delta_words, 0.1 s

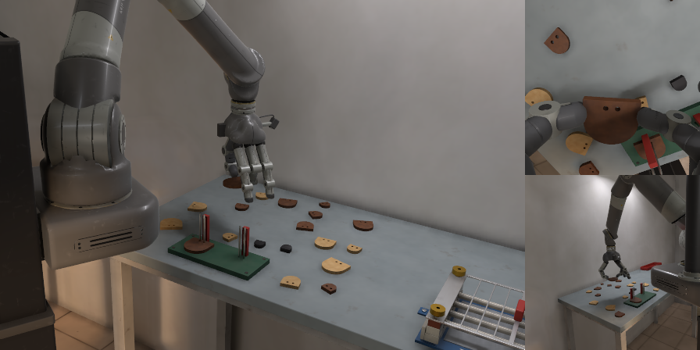R -31 511 1337, 1 100 1, 48 1 -88, 49, tips 0 -38 161, 30 97 175, 0 34 161, -30 102 173. Base. Camera 638, 2 35 94, 100 -5 0

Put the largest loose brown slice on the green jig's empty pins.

R right 3 up 3 near 61 tipnear 1 ccw 11 close 15t500511495i500499501m500485494r500496502 B500500500
